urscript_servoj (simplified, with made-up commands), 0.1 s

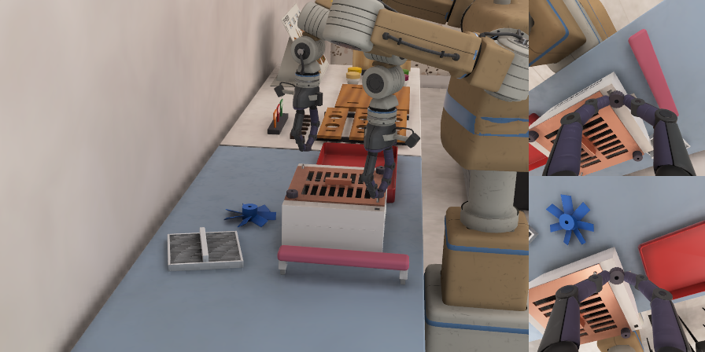R joints 107 8 -118 82 -67 20 -83, 438 -144 951, 0 0 -100, -40 -92 0, 16, tips 0 -17 145, 0 16 146. L joints 109 13 -109 133 -67 4 90, 251 137 950, 0 -1 -100, 47 88 -1, 16, tips 0 16 145, 0 -16 146. Torso joints 534. Base. Camera 219 1773 1576, 16 -93 -35, -99 -17 0
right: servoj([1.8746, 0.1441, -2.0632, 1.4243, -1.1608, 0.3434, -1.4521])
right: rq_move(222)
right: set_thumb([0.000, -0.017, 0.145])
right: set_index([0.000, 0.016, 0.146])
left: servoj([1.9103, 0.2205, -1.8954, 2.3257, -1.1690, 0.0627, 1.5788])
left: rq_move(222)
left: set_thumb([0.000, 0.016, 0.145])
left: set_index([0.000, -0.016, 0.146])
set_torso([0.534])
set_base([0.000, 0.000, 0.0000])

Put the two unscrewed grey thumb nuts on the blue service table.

right: servoj([1.8299, 0.2133, -1.9908, 1.4408, -1.2329, 0.2801, -1.0631])
right: rq_move(251)
right: set_thumb([0.000, 0.010, 0.131])
right: set_index([0.000, -0.023, 0.122])
left: servoj([1.9085, 0.2697, -1.9180, 2.3630, -1.1780, 0.0397, 1.1404])
left: rq_move(252)
left: set_thumb([0.000, -0.010, 0.131])
left: set_index([0.000, 0.022, 0.122])
set_base([0.000, 0.000, 0.0001])
